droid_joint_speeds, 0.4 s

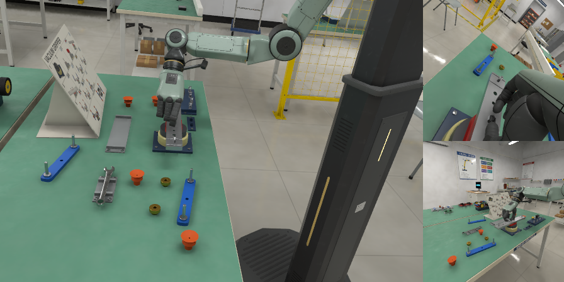R joints -51 17 72 40 -91 -94, 273 447 891, -4 4 -100, -81 59 6, 9, tips 22 37 129, 24 77 131, 8 52 89, -13 49 79. Torso joints 823. Base. Camera -645 1004 1432, 69 -54 -48, -56 -82 11

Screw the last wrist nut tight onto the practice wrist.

[-0.13, 0.44, -0.69, -0.19, -0.45, -0.98, 0.92, 0.000, 0.000, 0.000, 0.000, 0.000, 0.000, 0.000, 0.000, 0.000, 0.000, 0.000, 0.000, 0.000, 0.000, 0.000, 0.000]
